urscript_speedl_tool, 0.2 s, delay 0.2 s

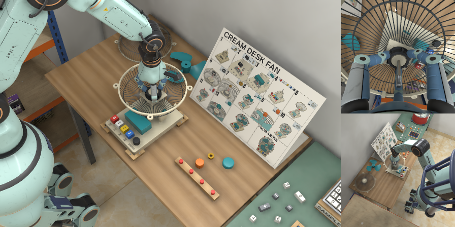R -58 1022 822, 0 100 0, -81 0 -58, 42, tips 0 -27 145, 26 15 146, -25 16 146. Base. Camera 1168, 0 81 58, 100 0 0

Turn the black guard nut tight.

speedl(in_tool([-0.001, 0.000, 0.000, 0.01, 0.01, -0.15]), a=5)
rq_move(176)
set_thumb([0.000, -0.053, 0.015])
set_index([0.079, 0.036, 0.028])
set_middle([-0.069, 0.052, 0.026])
set_base([0.000, 0.000, 0.00])
